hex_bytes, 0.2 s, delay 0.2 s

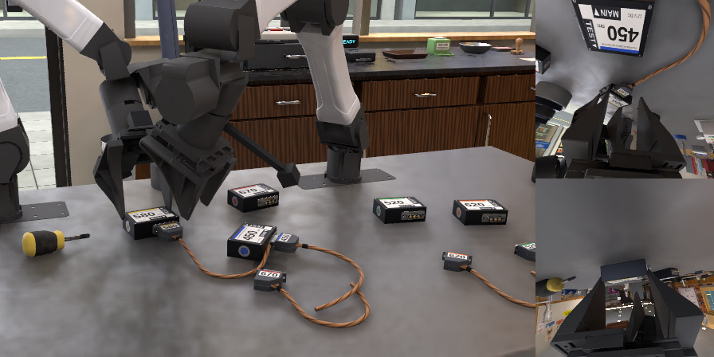R -172 358 913, 38 68 -63, 85 2 53, 70. L -85 322 839, -39 88 26, -44 7 -90, 48. Camera 385, 1 32 95, 100 -3 0

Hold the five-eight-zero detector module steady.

7E381981E8687FC86233E8DC8987A266A88B4F25C2
